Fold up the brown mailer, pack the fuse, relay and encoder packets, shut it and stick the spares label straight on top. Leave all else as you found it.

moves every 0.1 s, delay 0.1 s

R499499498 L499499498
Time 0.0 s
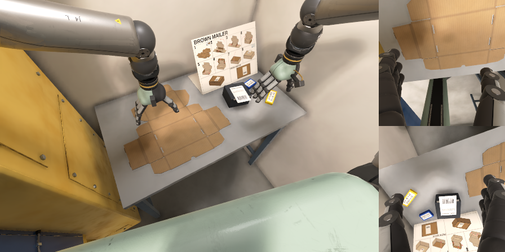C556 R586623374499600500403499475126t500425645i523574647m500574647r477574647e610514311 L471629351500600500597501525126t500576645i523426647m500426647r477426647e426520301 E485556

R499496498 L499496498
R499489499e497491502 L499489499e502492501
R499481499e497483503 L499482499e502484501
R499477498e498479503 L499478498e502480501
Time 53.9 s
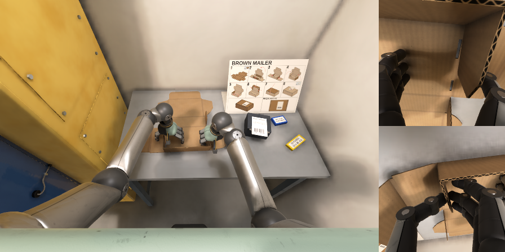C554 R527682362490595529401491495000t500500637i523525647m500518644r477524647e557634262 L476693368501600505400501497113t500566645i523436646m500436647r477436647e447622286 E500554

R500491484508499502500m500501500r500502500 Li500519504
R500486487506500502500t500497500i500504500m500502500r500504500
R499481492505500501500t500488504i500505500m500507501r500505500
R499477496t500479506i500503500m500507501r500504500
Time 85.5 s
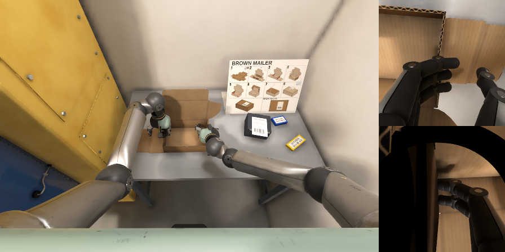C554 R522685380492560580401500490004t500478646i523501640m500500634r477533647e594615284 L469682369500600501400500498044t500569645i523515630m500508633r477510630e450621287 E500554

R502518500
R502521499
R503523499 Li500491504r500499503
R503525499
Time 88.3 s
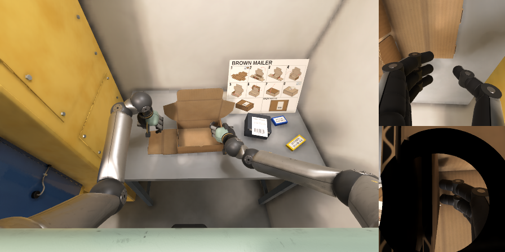C554 R540681380489556582401500487010t500476645i523505642m500504636r477526647e608609279 L456671370498598521400499496032t500527645i523478646m500478646r477478646e445626278 E500554

R494482495491503500500i500499500r500497500 L491509500507497491500t500499500i500500501m500499500r500499500
R495482493486505499500r500497500 L492508499506496492500t500498500i500501500m500501500r500501500
R496483492483505499500r500497500 L493508497505496493500t500503502i500497501m500497501r500497501
R495485492482504499500i500505502m500505504 L494508497504497494500i500498500
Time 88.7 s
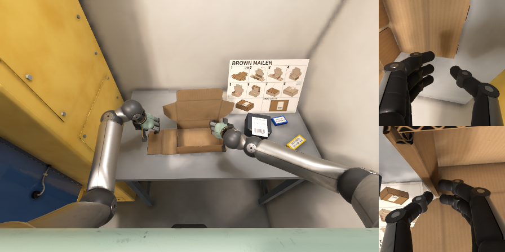C554 R538674377493569572400499492010t500476645i523504642m500504636r477523647e610608280 L453675371508595531401511492026t500523644i523479647m500479646r477479646e439629272 E500554

R492487492482504499500i500512503m500510507 L493507496503496495500t500501501
R485489492482503500500i500515504m500513508 L493506496503496496500
R478492493482501500500t500501500i500512503m500512506 L493506495503496496500
R471495494482500501500i500508502m500508504 L493506495502496496500
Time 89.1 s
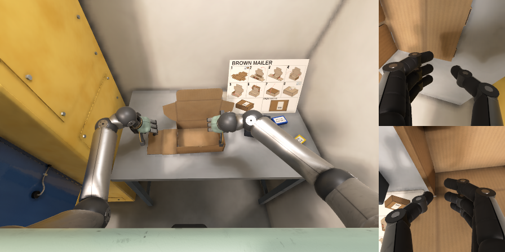C554 R534669374497585553400498497020t500476645i523515645m500514643r477521647e599614282 L451679370513593536403519487029t500524645i523478647m500478647r477478647e435631267 E500554

R468503494482499502500m500505502 L494506495502496497500
R470514494483499503500m500503501 L494506495502496497500
R480528495487499502500 L495505495502496497500
R490539497492499502500 L496503495502496497500
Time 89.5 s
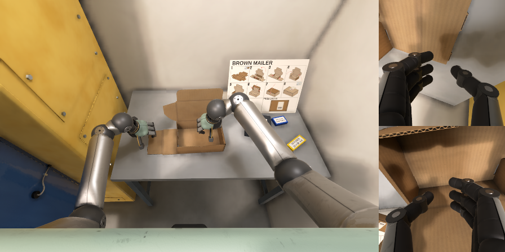C554 R522672372493595530400494496026t500477645i523520646m500520646r477521647e576617290 L448682368516591539405524482029t500524645i523478647m500478647r477478647e433632262 E500554

R497538498496500502500 L498503495502496497500
R499530499498500502500 L499502496501497497500
R500522499 L499501498501498498500
R500516499
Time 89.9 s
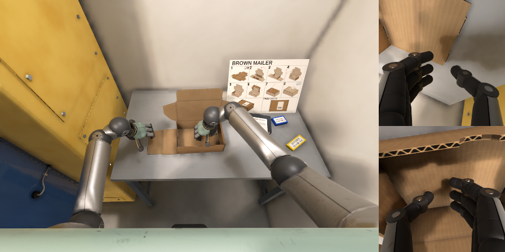C554 R520688371491597523400492496026t500477645i523520646m500521646r477521647e573616292 L447683367518589542407529477029t500524645i523478647m500478647r477478647e432633258 E500554

R500511499
R501509499
R502511498i500502502
R502513498
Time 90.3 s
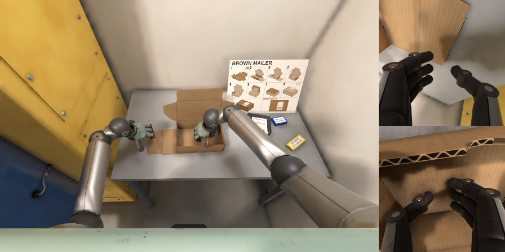C554 R519691373491597524400492496026t500477645i523520645m500521646r477521647e573616293 L447683367518589543407529477029t500524645i523478647m500478647r477478647e432633259 E500554

R502514498i500503503
hold
hold
Ri500504504
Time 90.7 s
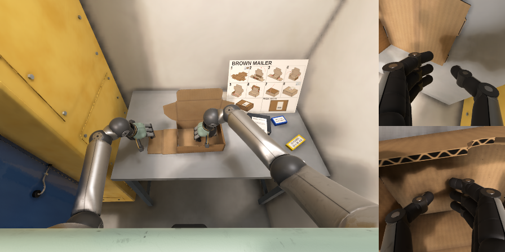C554 R519691373491597523400491496026t500477645i523520645m500521646r477521647e573616294 L447683368518589542407529477029t500524645i523478647m500478647r477478647e432633259 E500554

hold
L502500501
Ri500505505 L502500502
Rt500500501
Ri500506505
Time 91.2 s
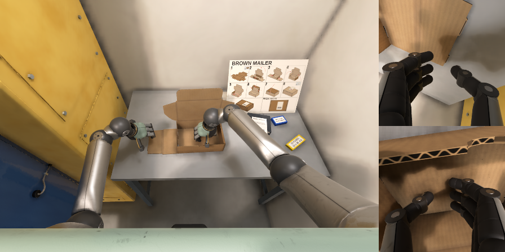C554 R519691373490597523401491495026t500477645i523519645m500521646r477521647e573616294 L447683368518589542407529477029t500524645i523478647m500478647r477478647e432633260 E500554

R502514498i500507505
L501501499
Ri500508505 L506508495500499500500
Ri500509505 L511516492500498500500
L509518493500498500500
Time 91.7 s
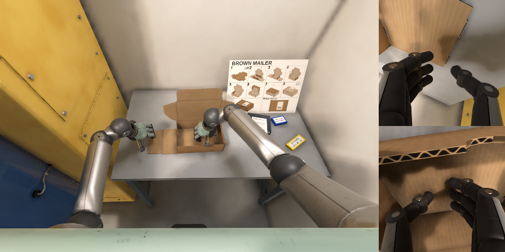C554 R519690373490597523401491495026t500477645i523519646m500521646r477521647e573616294 L448685367518589543407530477029t500524645i523478647m500478647r477478647e431634258 E500554

Ri500510505 L505515497
L502512499
Ri500511505 L501509501
L500505501
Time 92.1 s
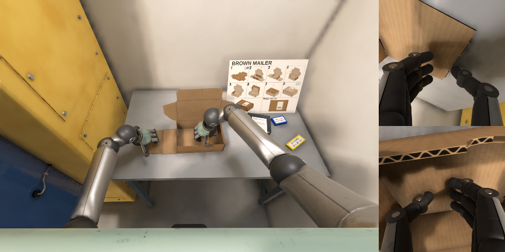C554 R519690373490597523401491495026t500477645i523519646m500521646r477521647e573616294 L451691365517589543408530475029t500524645i523478647m500478647r477478647e429634255 E500554

Ri500512506
hold
Ri500513506 Lt500502501
Rt500501500 L502502500
Ri500514505 L507502501
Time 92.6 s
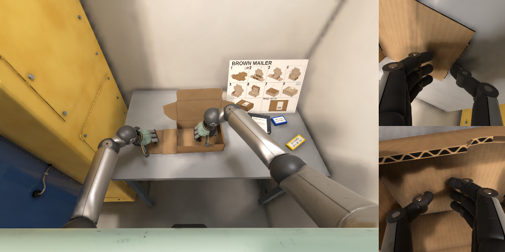C554 R519690373489597522401490495026t500477645i523519646m500521646r477521647e573616294 L451692365517589543408529475028t500523645i523478647m500478647r477478647e429634255 E500554

Ri500515505 L512502501t500502501
L515502501
Ri500516505 L515502501t500501500
Rt500501500 L513501500
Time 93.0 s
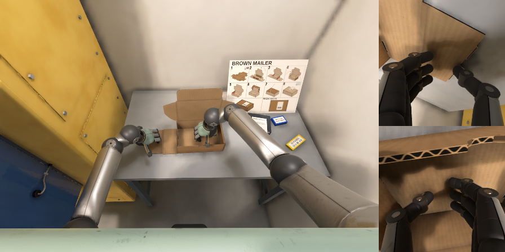C554 R520690373489597522401490495026t500477645i523519646m500521646r477521647e573616294 L454691366516589543408529475034t500529646i523478647m500478647r477478647e430634256 E500554

Ri500517505 L509498499499500499500t500494499
L508494499t500490499
Ri500518506 L508490500t500488498
Rt500501500 L509487501t500485497
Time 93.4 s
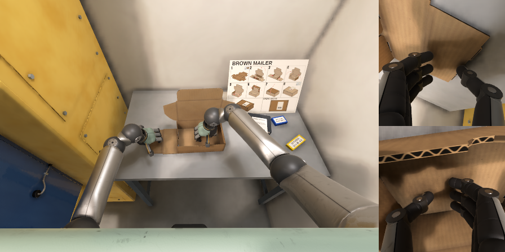C554 R520690373490597522401491495026t500477645i523519646m500521646r477521647e573616294 L456689365515589543408528474039t500534647i523478647m500478647r477478647e431634256 E500554

L510486501t500483496
Ri500519506 L514484501t500481496
L517484501t500479495
Ri500520506 L522485501t500478495
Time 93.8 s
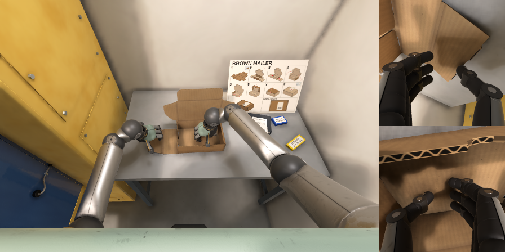C554 R520690373490597522401491495026t500477645i523519646m500521646r477521647e573616294 L458683366515589543407528474039t500534647i523478647m500478647r477478647e433634257 E500554

L526487501t500476494
Ri500521506 L530491501t500475493
L532497502t500476493
Ri500522506 L532503503t500482495
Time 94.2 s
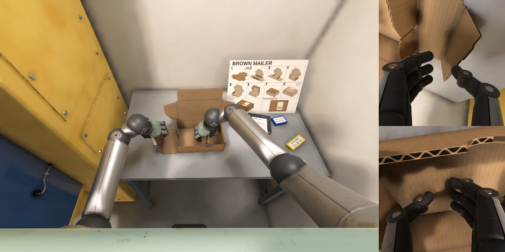C554 R520690374490597523401490495025t500478645i523519646m500521646r477521647e573616295 L466675366514589543407527474024t500519643i523478647m500478647r477478647e438634259 E500554

Ri500522506 L522504503
Rt500499500i500522505 L501497501t500508503
Rt500498500 L481493499500501498500t500514505
L465495499500502494500t500515505
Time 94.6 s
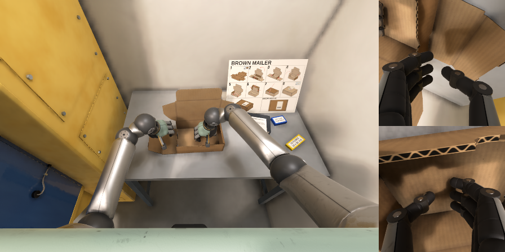C554 R519690373489597522401490495024t500479645i523522646m500521646r477521647e572616294 L470675366516589543408529474016t500511641i523478647m500478647r477478647e438634259 E500554

Rt500497500 L458504499500503490500t500511503
L457521498500504488500e514498508
L461532498500503488500
Rt500498501 L476523499500502493500
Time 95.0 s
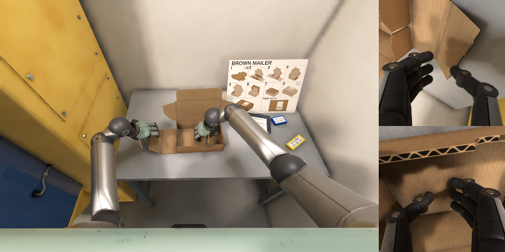C554 R519690373489597522401490495025t500478644i523521646m500521646r477521647e572615294 L453680365531585542412543479028t500523645i523478647m500478647r477478647e446634260 E500554

Rt500498501i500521506 L491507500
Rt500498501 L499501500
Ri500522506
Rt500498501 L503502501t500499500i500502500m500502500r500502500
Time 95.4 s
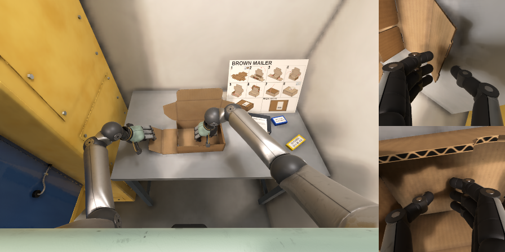C554 R520690373489597522401490495026t500477645i523521646m500521646r477521647e573616294 L449684365535584541413546480029t500524645i523478647m500478647r477478647e444634261 E500554

L514508502t500496500i500505500m500505500r500505500
L524513502
L521509501501500500500t500496500i500505500m500505500r500505500
L512502500502501501500t500496500i500505500m500505500r500505500
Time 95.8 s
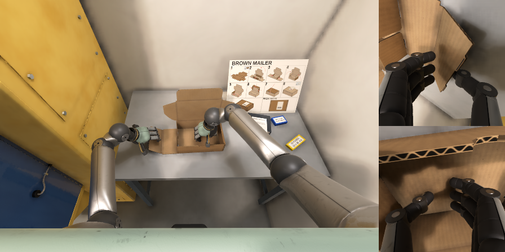C554 R520690373489597522401490495026t500477645i523521646m500521646r477521647e573616294 L456687365535584541413546480022t500521645i523481647m500482647r477482647e444634260 E500554

L506497499504504503500t500496500i500505500m500505500r500505500
Rt500497501i500521506 L505495499506506504500t500501500i500505500m500505500r500505500
L504494499506506504500i500505500m500505500r500505500
L503493499505506504500t500502500i500505500m500505500r500505500
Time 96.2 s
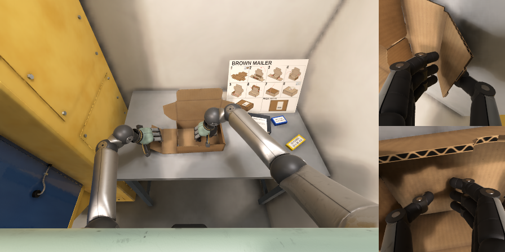C554 R520690373489597522401490495026t500477645i523521646m500521646r477521647e573616294 L459686365534583545410543489015t500519645i523487647m500487647r477487647e443635256 E500554

L503492500506505505500i500505500m500505500r500505500
L503493499505504507500i500505500m500505500r500505500
L504493499505503508500i500505500m500506500r500506500
L507492501505502510500t500497499i500501499m500501499r500501499
